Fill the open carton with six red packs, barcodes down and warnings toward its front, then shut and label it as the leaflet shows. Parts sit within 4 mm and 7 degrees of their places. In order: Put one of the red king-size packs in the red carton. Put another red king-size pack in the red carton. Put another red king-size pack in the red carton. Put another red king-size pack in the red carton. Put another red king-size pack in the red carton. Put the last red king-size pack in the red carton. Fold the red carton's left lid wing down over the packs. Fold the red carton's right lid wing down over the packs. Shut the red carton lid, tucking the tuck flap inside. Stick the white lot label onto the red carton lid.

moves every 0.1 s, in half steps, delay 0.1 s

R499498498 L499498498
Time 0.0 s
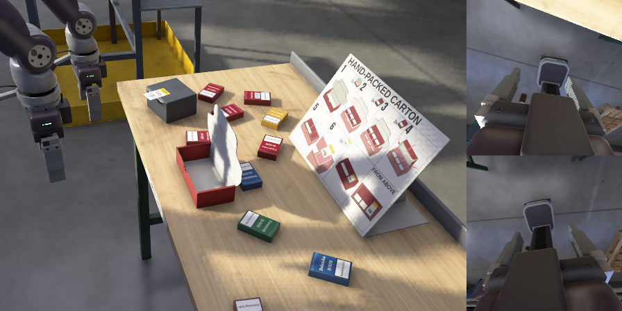C537 R427653434499600499543500410094e391544403 L424675518501600500544500410094e383566498

R499492498 L499492498
R499480498e500482500 L499480498e500482500
R497468500e503468503 L499468498e501468502
R497466500e504464505 L499466498e504466502
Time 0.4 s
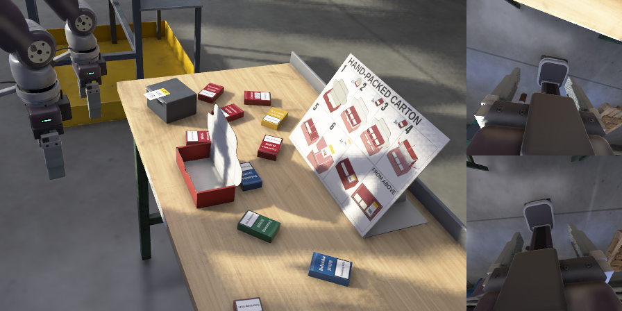C537 R427649434499600499543500410094e391541403 L425672518501600500544500410094e383562498

R499478498e503476503 L497478500e501478502
L497490500
hold
hold
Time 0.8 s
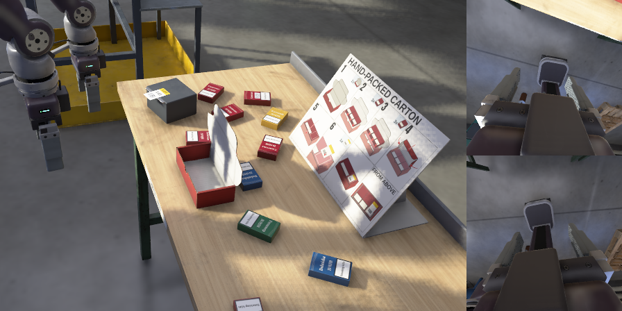C537 R427647434499600499543500410094e392538403 L424669518501600500544500410094e383559498

hold
hold
B501501499
L499498498 B505505497
B511510494
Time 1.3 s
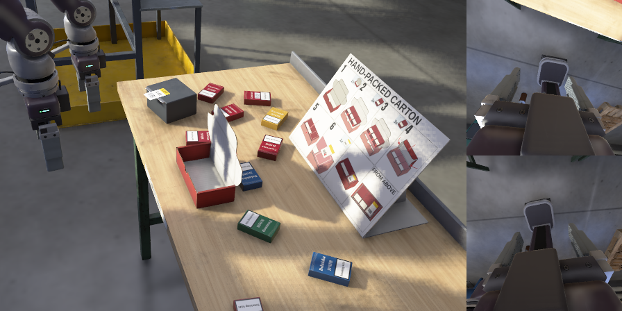C537 R427646434499600500543500410094e392538404 L425669519501600500543500410094e384559499

B517516490
B523522487
B529527483
B535532480
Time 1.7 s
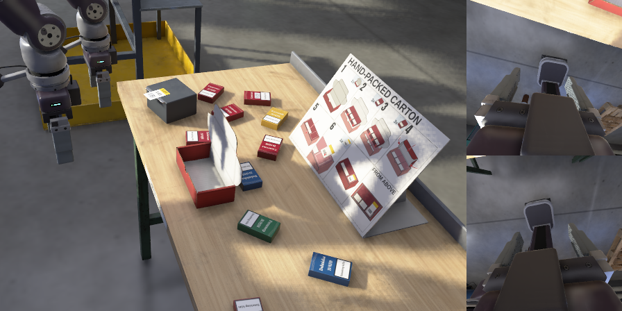C537 R432646443499600500540500408094e396538414 L433669527501600500540500408094e391559509

B539536478
B543540476
B547543473
B550545471
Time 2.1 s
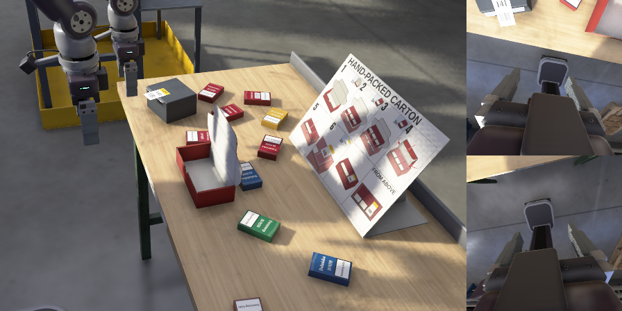C537 R443646459499600500533500406094e404538432 L449669543501600500533500406094e406559528

B552547470
B554548470
B555549469
B554549469
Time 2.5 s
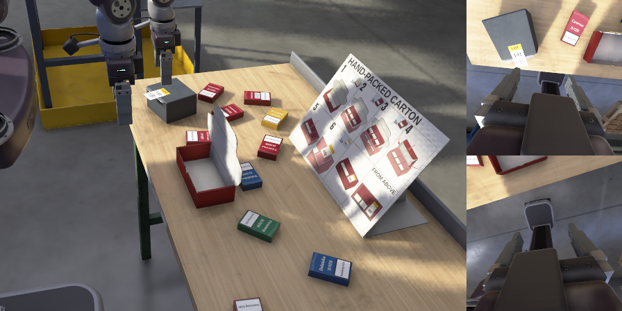C537 R459646480499600500523500403094e417538454 L475669563501600500524500403094e427559549

B552548470
R496498498 B550546472
B548544473
B545541474
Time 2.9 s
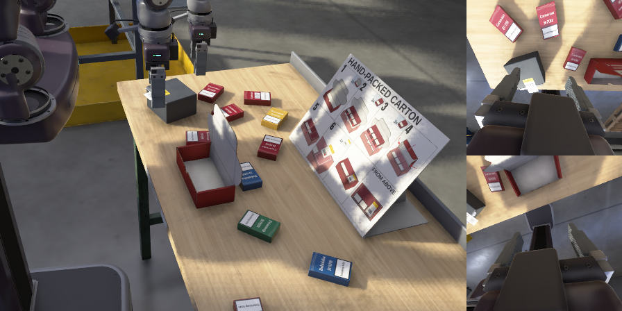C537 R473646495499600499516500401094e430538475 L494669576501600500517500401094e449559568

B541537476
B537533479
B532529482
B526524485
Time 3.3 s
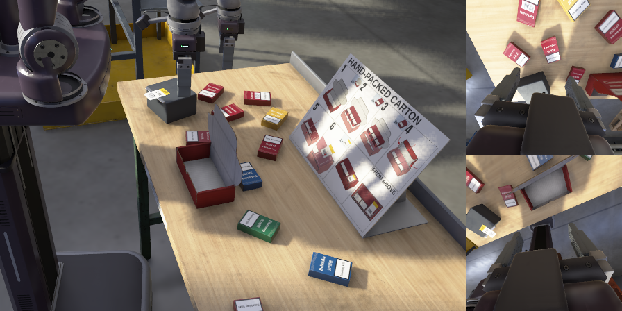C537 R485646506499600500510500400094e441538489 L512669586500600500510500401094e466559581

B519518489
B513513492
B507507496
hold
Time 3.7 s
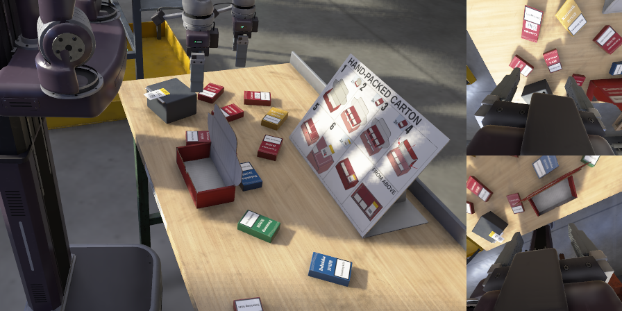C537 R490646510499600500507500400094e445538494 L519669590501600500508500400094e473559585

hold
hold
hold
hold
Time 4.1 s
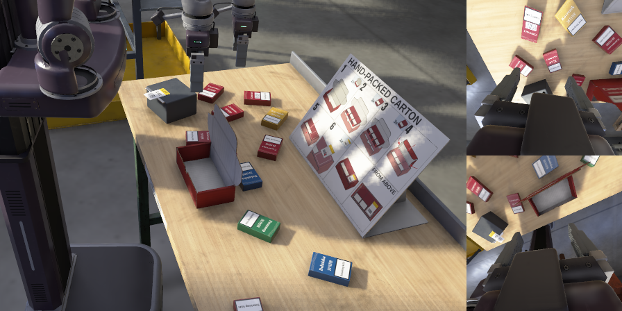C537 R490646510499600500507500400094e446538494 L519669589501600500508500400094e473559585

R529500520500530500500 L487532487500480500500
R558500535500562500482 L475564474500458500482
R571506542500576500500 L470578467500450500500
R573512544502576499500 L470576467500450500500
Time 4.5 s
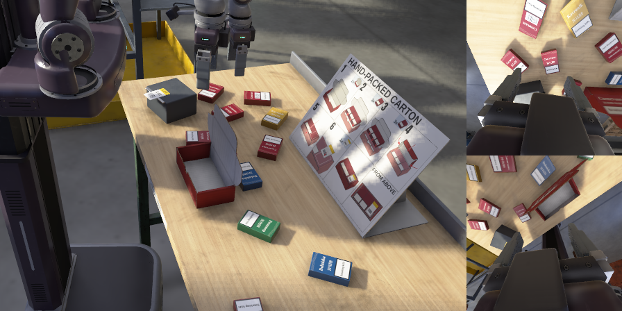C537 R500647516498600499472499404076e454541498 L515680585500600500531500405076e477565583

R571522545502576499500 L469576466500450500500
R571530545502576499500 L469570469500452500500
R571544545500576497500 L479544478500470500500
R571554545502576496500 L491514492
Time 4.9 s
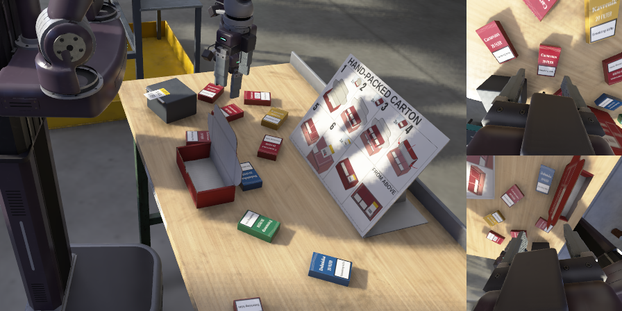C537 R516654525498600500426498433076e468550505 L510694579499600500559501419076e481573579

R567564543502572496500
R564572540500568497500
R559578537502564499500
R558582535503562497500
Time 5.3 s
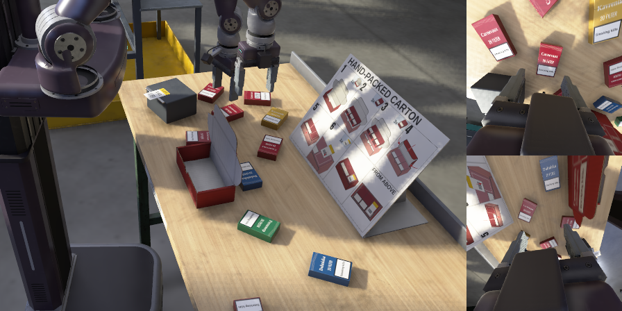C537 R531671535498600500401498483076e482566512 L510694579500600500559500419076e481573579

R554584533502558496500
R552584532500556497500
R551582530500554497500
R546578527502548496500
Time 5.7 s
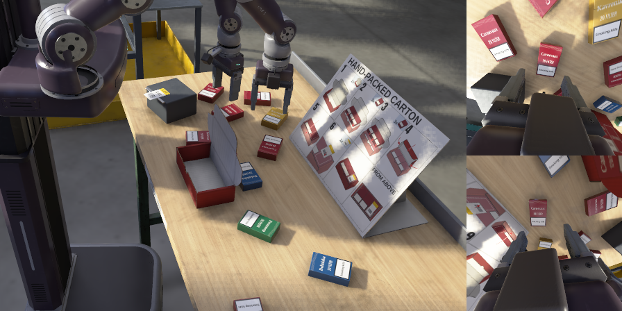C537 R543689541499600499403499524076e492586518 L510694579500600500559500419076e481573579

R528550518502532496500
R511520507
R501502502
hold
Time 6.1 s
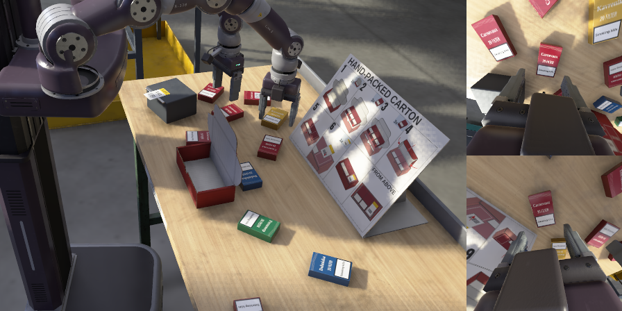C537 R545694543500600500406500533076e494595519 L510694579500600500559500419076e481573579

hold
R499498498500502500500
hold
hold
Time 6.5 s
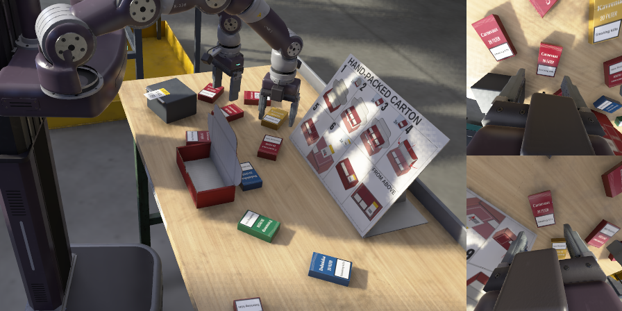C537 R545694543500600500406500534076e494595519 L510694579500600500559500419076e481573579

hold
hold
L496498498
R496496498
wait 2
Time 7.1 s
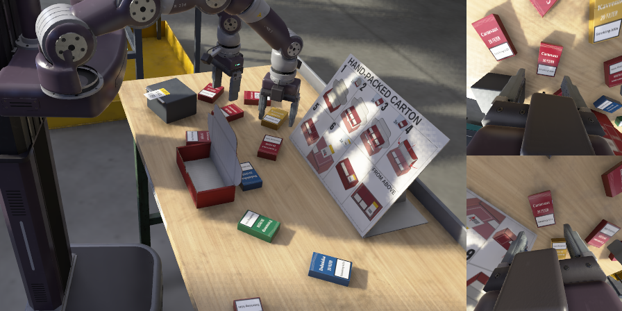C537 R545694543500600500406500534076e494594519 L510694579500600500559500419076e481573579

hold
R492530491500496500500 L500540490
R487560485500492500500 L503580485500498500500
R491574486 L503588487
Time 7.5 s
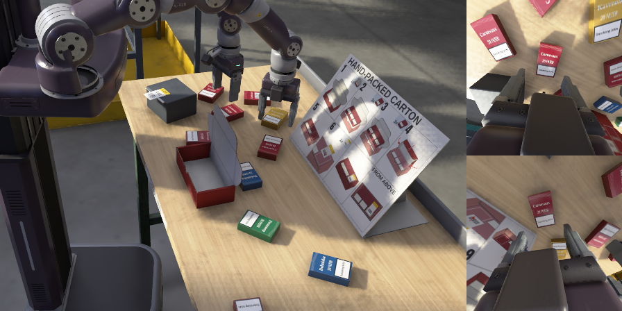C537 R544698542499600500405500532076e495598519 L510700578499600500559500420076e485580578

R496568493 L501568494
R496556498 L497538497
R494538499 L496512498500500497476
R496518498
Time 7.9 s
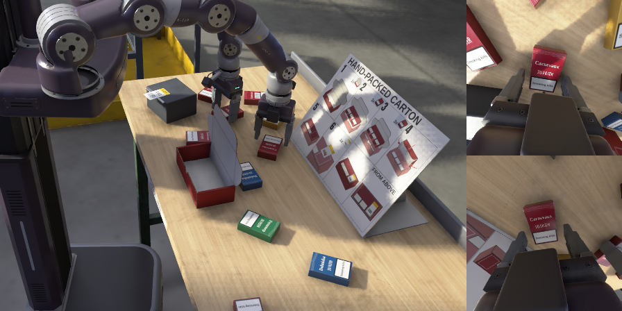C537 R544711541499600500405499530076e496608519 L511712577499600500560500420076e488589578

hold
L500498500
R499498498502500499476
hold
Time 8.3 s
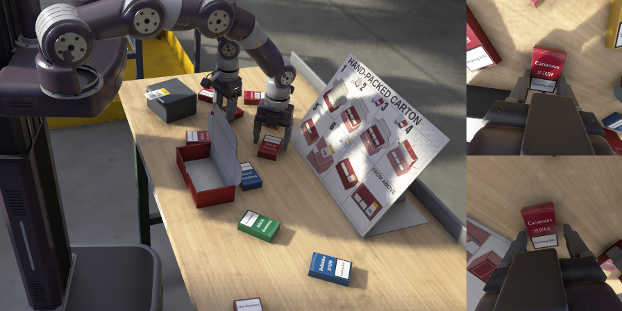C537 R543713540500600500405500530075e496608519 L510712577500600500560500420054e488589578

R497498500
hold
L499492498
L499468498
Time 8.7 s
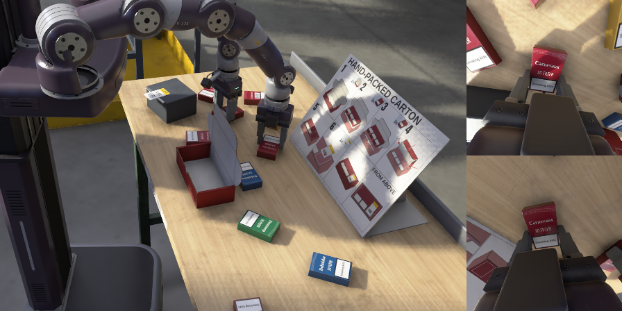C537 R543713541500600500405500530054e496608519 L510711577500600500560500420054e488588578

R497492500 L494442499
R497468500 L468424503
R499440496500498500500 L441418507
R506414482500492500500 L427416509500502500500
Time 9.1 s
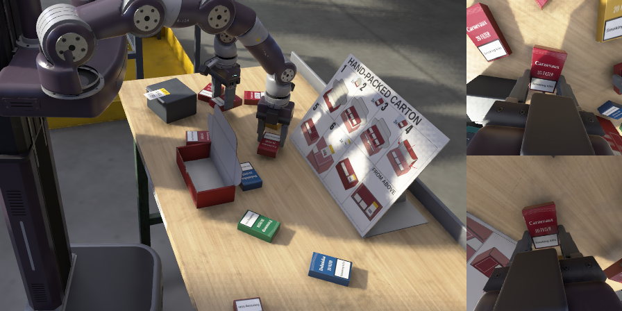C537 R544707540500600500405500530054e496602519 L505697578500600500560500420054e481574578

R510402465500486500500 L424414506
R510400450498476501500 L425416500500504503500
R504404439498468501500 L424418493500504503500
R496410433498460501500 L425420484500504503500
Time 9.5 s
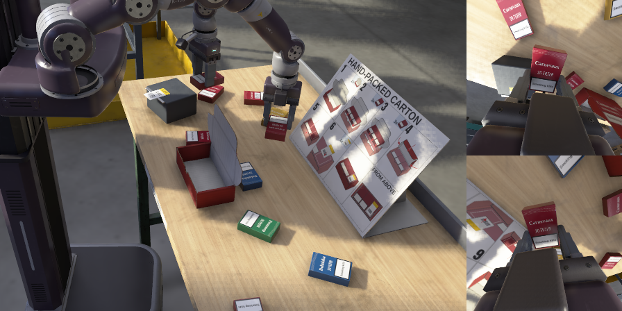C537 R546687531500600500401500514054e494586512 L489680578501600500558499418054e466557579

R487414425498454501500 L426422473501506502500
R479420419498446501500 L429430455501508502500
R474426415498442501500 L435444437500510503500
R467436413498438501500 L452470417500510503500
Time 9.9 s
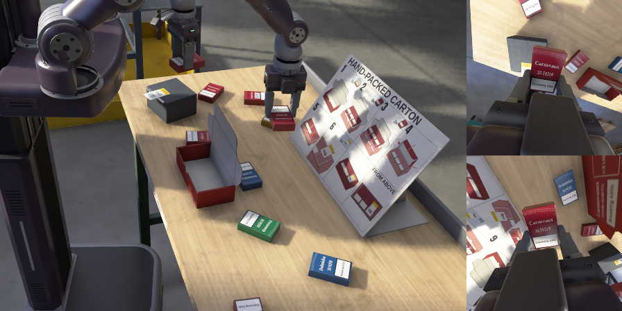C537 R542670515500600501403501477054e489570502 L475665569501600500553500415054e447544574

R464444413498436501500 L474496402500512503500
R460454414497434500500 L494520396500512503500
R458464415497434500500 L509536399497512503500
R452476417497436503500 L518548402496510501500
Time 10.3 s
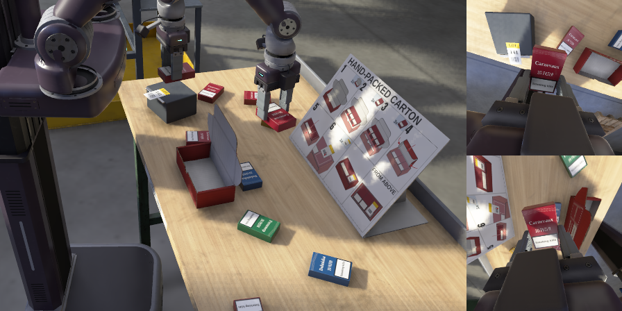C537 R533660496501600501428501430054e480558492 L473670546500600501545501411054e449547562

R448486421497436503500 L523554406497510500500
R443496425497436503500 L528556409497508500500
R440504428498436501500 L531558412497508500500
R438516432498436501500 L532558414497508500500
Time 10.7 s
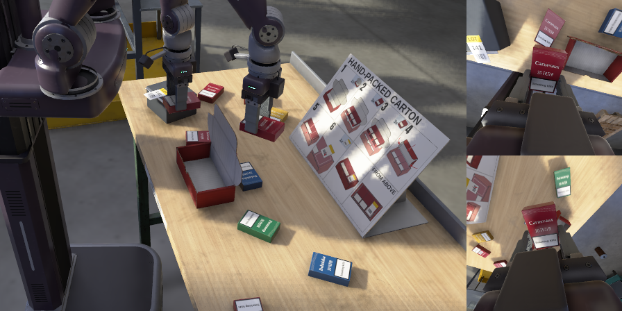C537 R523659482500600501462501408054e474552484 L479680529499600501540501409054e458559547

R437526433497436500500 L532560414497508500500
R432540437496438501500 L532560414496508498500
R430552444497440503500 L530556420497508497500
R429566452498446501500 L518534449499506498500
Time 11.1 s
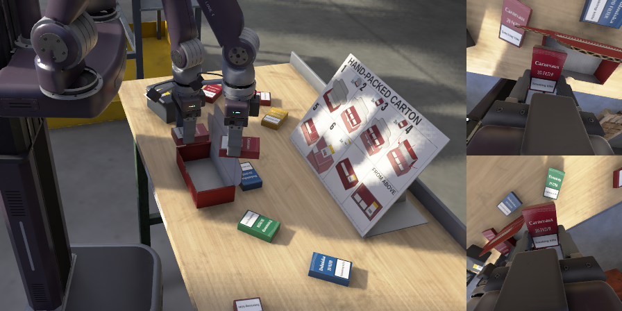C537 R510668468500600501506501400054e471552477 L486693512499600501535501406054e463574534

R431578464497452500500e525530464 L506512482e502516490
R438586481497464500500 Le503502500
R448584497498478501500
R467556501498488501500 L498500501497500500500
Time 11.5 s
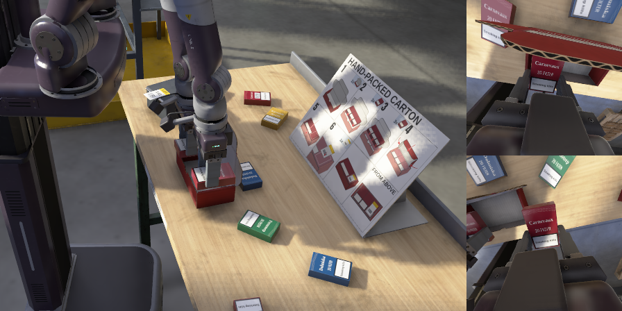C537 R497685463500600501532501405054e477561470 L487694509499600501534501406054e464576533

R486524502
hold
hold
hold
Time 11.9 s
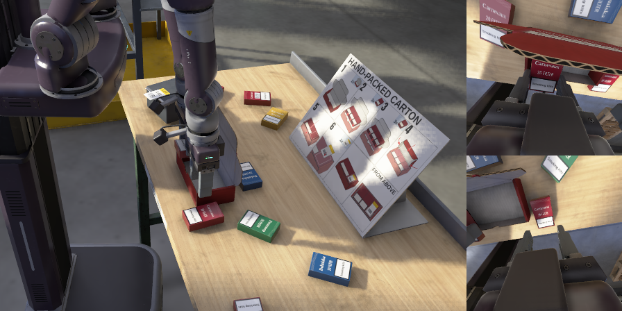C537 R496688463500600500534500406052e478563469 L487695509499600500534500406054e464576533

hold
hold
R493536498500490500518 L514510501
R488574495500482500500 L527524498
R488592495499484498500 L524540498
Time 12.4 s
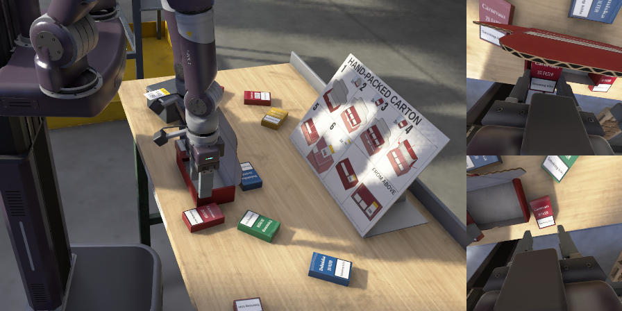C537 R495693463499600500538501408070e482570467 L489696509499600500534500406054e466579533

R492586496499490498500 L511548501
R493570498e534568485 L501548504500500497500
R493552501499498498500e527552488 L498544504
R494528502e516530494 L500536503
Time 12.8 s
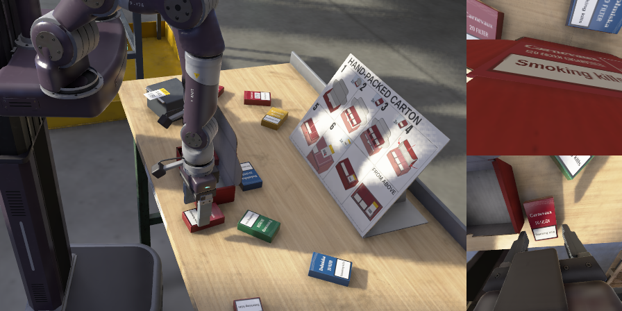C537 R494710462499600500544501410070e489584464 L492706509500600500534500406054e469588531

R497510503 L501526504
hold
hold
L498498501
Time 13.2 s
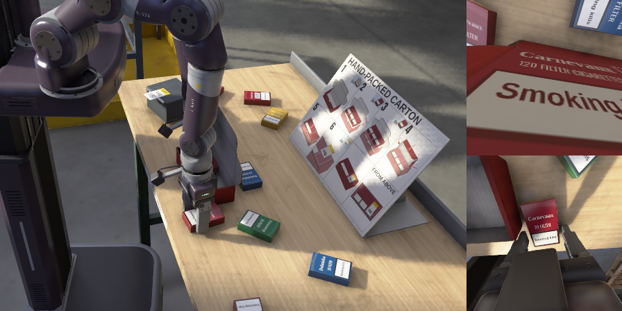C537 R494713462500600500544500410070e490585464 L492711509500600500534500406054e470591530

R498496501500500500482
hold
hold
hold
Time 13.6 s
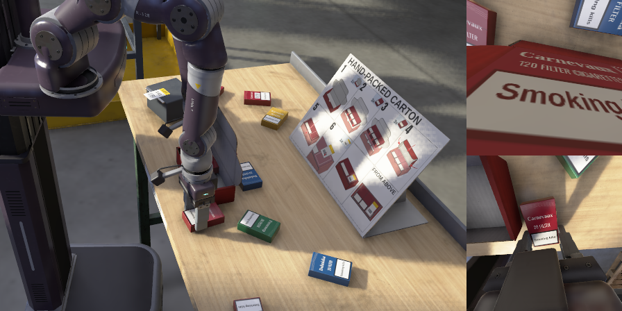C537 R494713462500600500544500410054e490585464 L492711509500600500534500406054e470591530

L498498501500500500504
R498498501500500500497
R498494501
R498470501
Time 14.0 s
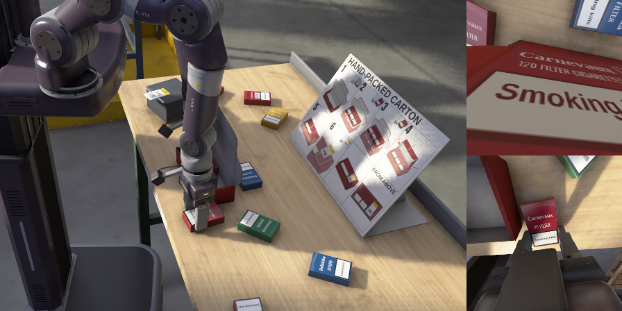C537 R494713462500600500544500410054e490585464 L492711509500600500534500406058e470591530

R497444503 L498494501
R497436503 L496472501
R497442505 L492450499
R499448514500502500500 L492438499
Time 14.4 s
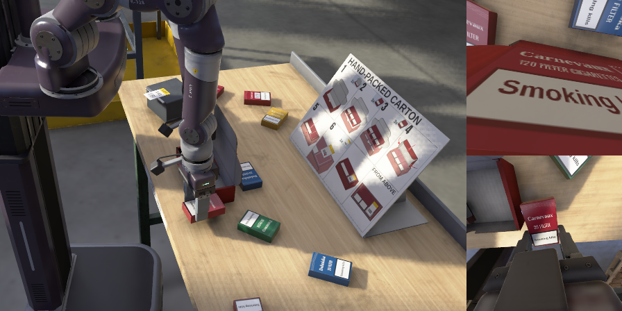C537 R494702462500600500544500410054e485574465 L492707509500600500534500406058e468587531

R499456524500504500500 L488438505
R499468537500504500500e485474536 L465444529
R500480547500506500500e490486542 L439452558500500500518
R499492552500506500500e492496543 L437462584e481462521
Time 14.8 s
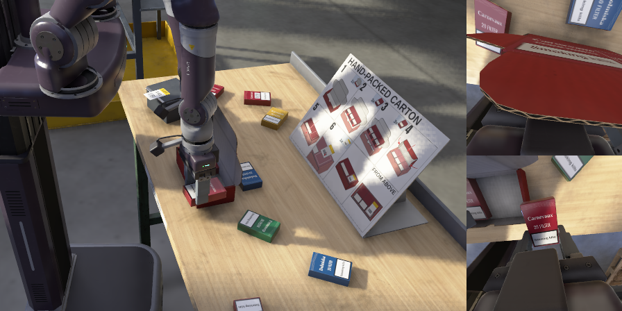C537 R494694469500600500541500409054e482568472 L485694514501600500534499406073e463574535

R501498554500506500500e497502544 L452470599e493448548
R502500556500506500500e500504544 L471478610e503462560
R503500554500506500500 L485484614501498502500e509472568
R503500554500506500500e489506543 L495490616501490502500e509488536
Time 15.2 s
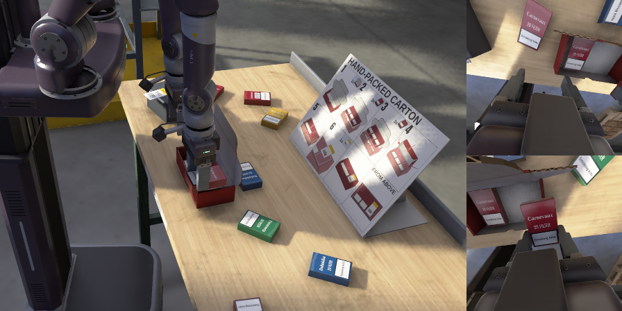C537 R494695480500600500537500407054e483568481 L478689536501600499534499406076e463565547

R501500551500506500500e485506541 L506496617501482502500
R498498533500504500500e490504526 L513500616500472503500
L522502614501464502500
L527504610500460500500
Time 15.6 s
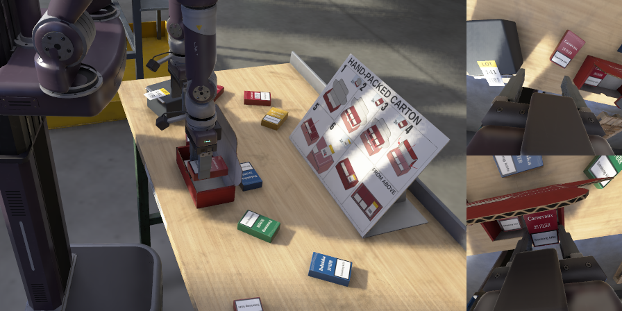C537 R494695487500600500534500406054e481569487 L480689557500600500548500412076e472563563

L531504609500460500500
L534506610500460500500
L535506608500462500500
L538506609500462500500
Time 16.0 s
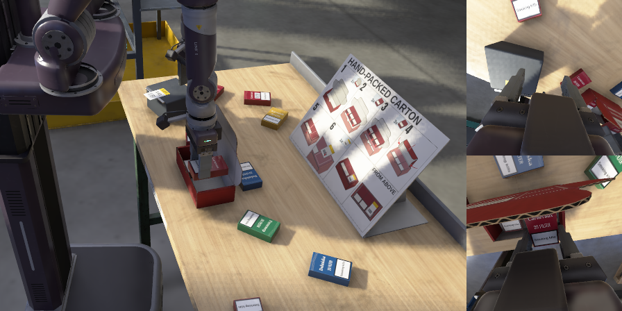C537 R495695487500600500534500406054e481569487 L487691580500600500571500429076e477565583

L539508610500460500500
L538510609502462499500
L533510600502466499500
L520506564503478500500
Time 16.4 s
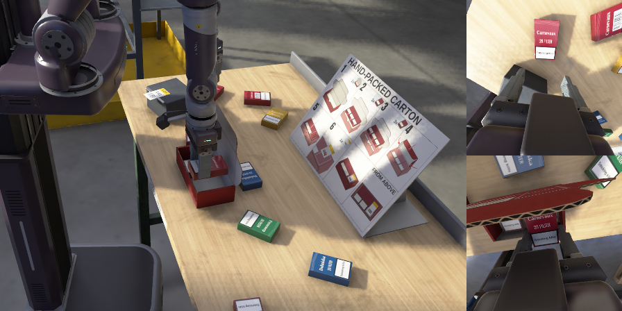C537 R495695487500600500534500406054e481569487 L495693602500600499587500451076e477569600

L507502528503490500500
hold
L500498500502498499500
hold
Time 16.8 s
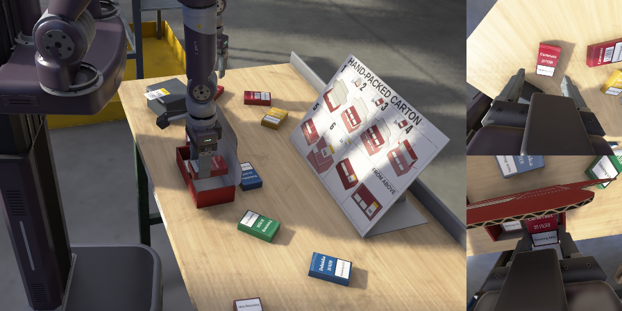C537 R494695487500600500534500406054e481569487 L497693608500600500591500458076e477570602

L498500501
hold
hold
R500500500
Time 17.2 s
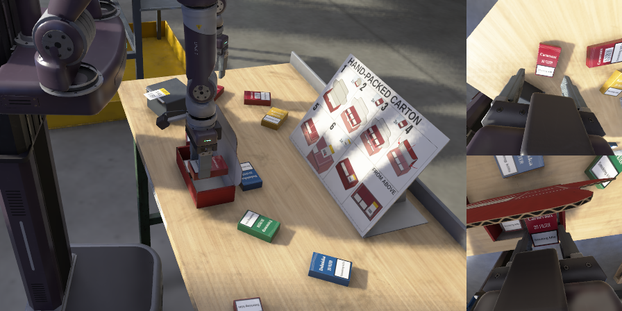C537 R495695487500600500534500406054e481569487 L497694609500600500591500458076e477570602

hold
hold
hold
R501518504500502500500 L501542494
R506536508 L503582487
